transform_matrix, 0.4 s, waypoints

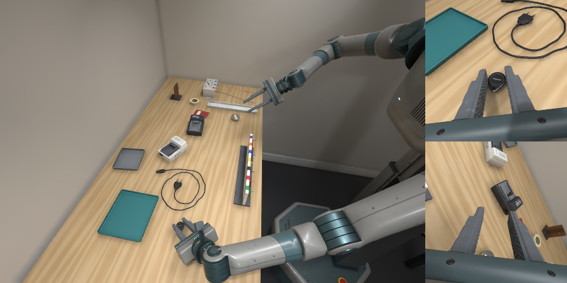R 587 -312 193, 79 21 -58, 58 -58 58, 42. L 787 280 28, 59 -56 -58, -69 -72 0, 31. Base. Camera 643 593 802, 9 -71 -70, -99 -17 4
right matrix: 0.211 0.576 0.790 0.587 0.787 -0.579 0.212 -0.312 0.579 0.577 -0.576 0.193; gripper: 0.042
left matrix: 0.419 -0.690 0.590 0.787 -0.402 -0.724 -0.561 0.280 0.814 -0.002 -0.581 0.028; gripper: 0.031
base: 0.000 0.000 0.000

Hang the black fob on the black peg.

right matrix: 0.211 0.575 0.790 0.586 0.787 -0.579 0.212 -0.312 0.580 0.577 -0.575 0.194
left matrix: 0.204 -0.783 0.588 0.735 -0.642 -0.560 -0.523 0.236 0.739 -0.271 -0.617 0.119; gripper: 0.027
